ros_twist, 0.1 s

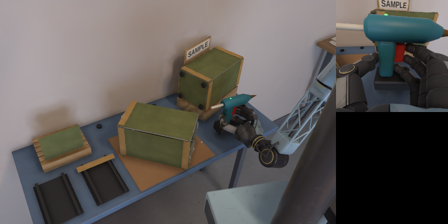R 678 -48 117, 97 25 -6, 25 -97 -4, 56, tips 0 -42 176, 30 37 178, 0 37 178, -30 14 178. Base. Camera -243 426 986, 74 -16 -65, -19 -98 3

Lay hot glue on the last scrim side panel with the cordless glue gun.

twist: {linear: {x: -0.178, y: -0.019, z: 0.036}, angular: {x: 0.38, y: 0.07, z: 0.91}}
gripper: {position: 0.041}
thumb: {thumb_x: 0.000, thumb_y: 0.000, thumb_z: 0.000}
index: {index_x: 0.000, index_y: 0.000, index_z: 0.000}
middle: {middle_x: 0.000, middle_y: 0.000, middle_z: 0.000}
ring: {ring_x: 0.000, ring_y: 0.000, ring_z: 0.000}
cmd_vel: {linear: {x: 0.000, y: 0.000}, angular: {z: 0.00}}
